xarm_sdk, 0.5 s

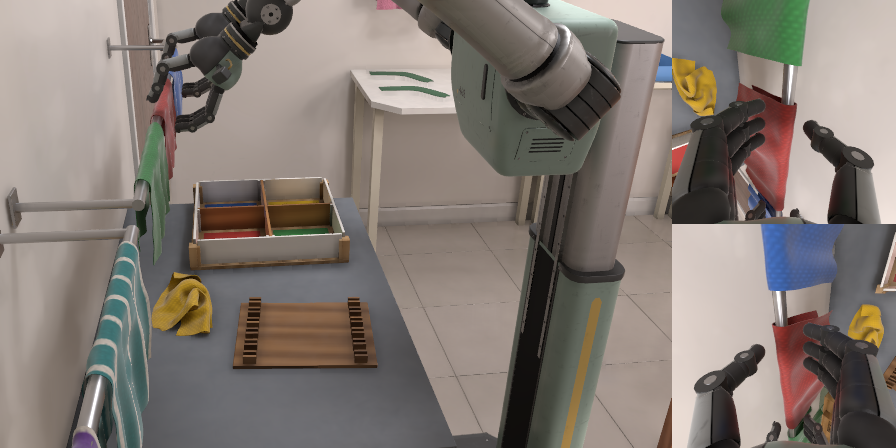R 660 -202 442, 74 1 -68, -68 0 -74, 44, tips 0 -32 145, 23 30 146, 0 30 147, -23 30 147. L 664 -12 436, 73 1 -69, 69 -1 73, 44, tips 0 32 145, 23 -30 147, 0 -30 147, -23 -30 147. Base. Camera 571 1188 800, -15 -89 -44, -99 15 3
right.set_servo_cartesian([660.4, -201.6, 441.8, -132.5, 0.5, -89.6])
right.set_gripper_position(296)
right.move_thumb(0.0, -31.5, 144.8)
right.move_index(23.0, 30.1, 146.4)
right.move_middle(0.0, 30.1, 146.7)
right.move_ring(-23.0, 30.2, 146.6)
left.set_servo_cartesian([664.0, -12.0, 435.9, 133.3, -0.7, 90.1])
left.set_gripper_position(296)
left.move_thumb(0.0, 31.9, 145.0)
left.move_index(23.0, -29.7, 146.6)
left.move_middle(0.0, -29.7, 146.6)
left.move_ring(-23.0, -29.7, 146.6)
base.move(0.0, 0.0, 0.0)

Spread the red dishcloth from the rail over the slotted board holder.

right.set_servo_cartesian([669.8, -201.7, 435.3, -135.7, 0.5, -89.6])
right.set_gripper_position(297)
right.move_thumb(0.0, -31.7, 144.8)
right.move_index(23.0, 30.2, 146.3)
right.move_middle(0.0, 30.2, 146.6)
right.move_ring(-23.0, 30.3, 146.5)
left.set_servo_cartesian([675.4, -12.9, 430.6, 136.4, -0.5, 90.1])
left.set_gripper_position(295)
left.move_thumb(0.0, 32.1, 145.1)
left.move_index(23.0, -30.0, 147.0)
left.move_middle(0.0, -30.0, 147.0)
left.move_ring(-23.0, -30.0, 147.0)
base.move(-0.2, -0.1, 0.0)
